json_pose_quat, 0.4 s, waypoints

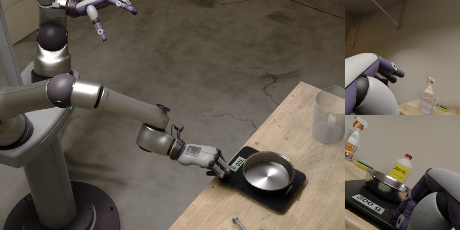R 813 -183 29, 63 8 -78, 78 -15 61, 0, tips 24 49 88, 22 52 137, 6 36 99, -11 31 89. L 358 101 283, 84 -36 -41, -54 -66 -53, 106, tips 17 12 136, 28 -115 137, 6 -116 138, -18 -116 134. Camera 1087 -1272 1342, -27 67 -69, 94 35 -3
{"right": {"position": [0.813, -0.183, 0.029], "rotation": [0.189, 0.705, 0.625, 0.276], "gripper": 0.000, "thumb": [0.024, 0.049, 0.088], "index": [0.022, 0.052, 0.137], "middle": [0.006, 0.036, 0.099], "ring": [-0.011, 0.031, 0.089]}, "left": {"position": [0.358, 0.101, 0.283], "rotation": [0.058, -0.733, 0.409, -0.541], "gripper": 0.106, "thumb": [0.017, 0.012, 0.136], "index": [0.028, -0.115, 0.137], "middle": [0.006, -0.116, 0.138], "ring": [-0.018, -0.116, 0.134]}}

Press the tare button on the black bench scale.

{"right": {"position": [0.796, -0.183, 0.077], "thumb": [0.023, 0.049, 0.088], "index": [0.022, 0.051, 0.137], "middle": [0.005, 0.036, 0.099], "ring": [-0.011, 0.030, 0.089]}}
